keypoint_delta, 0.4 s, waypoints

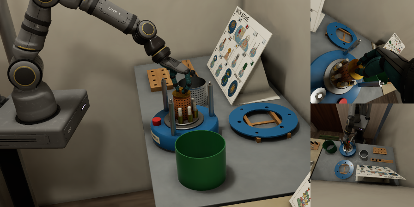R 26 560 1157, 0 100 0, 88 0 -47, 9, tips 13 28 104, 20 49 105, 5 50 105. Base. Camera 734, -5 46 89, 99 10 0

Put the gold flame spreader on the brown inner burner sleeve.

R500499500497500502505500497t500497500i500503500m500502500 B500500500
